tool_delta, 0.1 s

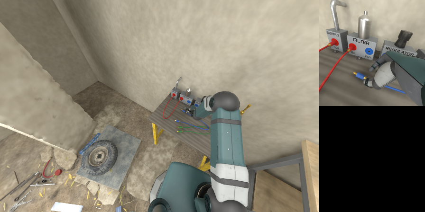R 261 816 578, -37 87 33, 66 0 75, 15, tips 15 25 124, 16 67 126, 6 43 74. Base. Camera 856, 0 79 61, 100 0 0

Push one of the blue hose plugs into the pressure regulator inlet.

R504499522501500498499t500500500i500500500m500500499 B500500500
